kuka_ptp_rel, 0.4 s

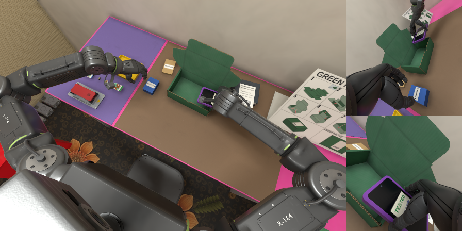R joints 102 39 -111 109 57 -62 79, 553 -113 926, -1 0 -100, 100 7 -1, 76, tips 13 -5 105, 18 85 106, 3 83 106, -11 83 102, -23 80 90. L joints 62 74 -61 124 78 -54 9, 472 227 960, 7 -5 -100, -77 64 -9, 35, tips 13 -16 104, 18 -63 106, 3 -63 105, -10 -64 102, -23 -65 91. Torso joints 680. Base. Camera 208 -53 1556, 29 12 -95, 44 -90 2

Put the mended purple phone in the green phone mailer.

R: PTP_REL {A1 -2.31, A2 -15.37, A3 2.18, A4 -10.03, A5 1.68, A6 -5.97, A7 8.17}
R: GRIP(61.4)
L: PTP_REL {A1 -0.09, A2 0.01, A3 -0.05, A4 0.08, A5 -0.16, A6 0.09, A7 0.09}
L: GRIP(34.8)
SET_torso({t1 0.9})
